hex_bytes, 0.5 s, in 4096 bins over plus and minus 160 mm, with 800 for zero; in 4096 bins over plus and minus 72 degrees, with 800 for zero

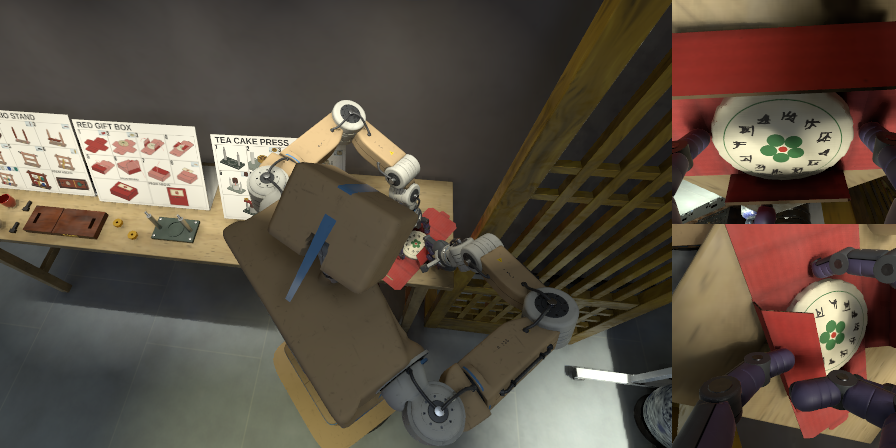R 231 1101 480, -19 90 38, -41 -43 81, 0, tips 0 0 146, 0 12 108. L 195 1132 542, 22 95 -22, 70 0 71, 109, tips 0 63 146, 0 -63 146. Base. Camera 1148, -5 88 48, 100 5 0

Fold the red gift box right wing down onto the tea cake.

8548E08738438227BEFFF80080E80480080080080080080080080080040B80080080080080F80E800800800
